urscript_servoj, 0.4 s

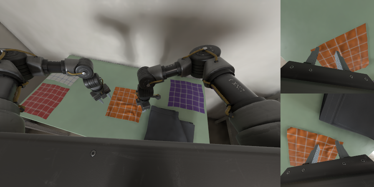R joints 81 -1 -110 101 -70 -13 80, 400 3 893, 1 5 -100, -93 -35 -3, 52. L joints 82 41 -109 110 -66 -13 21, 445 268 894, 0 -5 -100, 69 -72 4, 52. Torso joints 834. Base. Head 3 58. Camera 119 4 1516, 53 3 -85, 5 -100 0
servoj([1.4199, -0.0090, -1.9134, 1.7643, -1.2169, -0.2327, 1.3931]) # right
rq_move(135) # right
servoj([1.4268, 0.7155, -1.9036, 1.9251, -1.1507, -0.2269, 0.3670]) # left
rq_move(135) # left
set_torso([0.834])
set_base([0.000, 0.000, 0.0000])
set_head([0.0512, 1.0120])

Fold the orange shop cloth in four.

servoj([1.4108, -0.0220, -1.8863, 1.6679, -1.2536, -0.2037, 1.5518]) # right
servoj([1.4133, 0.6663, -1.8674, 1.8642, -1.1885, -0.2239, 0.6509]) # left
set_base([0.000, 0.000, 0.0003])
set_head([0.0485, 1.0116])
